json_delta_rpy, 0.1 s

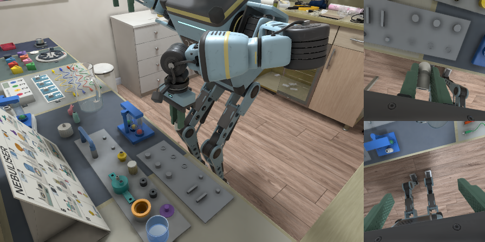R 395 -136 434, 0 0 -100, 0 -100 0, 110. L 470 287 166, 0 1 -100, 3 -100 -1, 21. Base. Camera 835 755 613, -51 -62 -60, -78 63 0

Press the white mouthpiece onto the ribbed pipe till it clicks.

{"left": {"position": {"x": 0.7, "y": -22.1, "z": -0.2}, "rotation": {"roll": 0.3, "pitch": 0.0, "yaw": -0.5}, "grip": 0.13}}
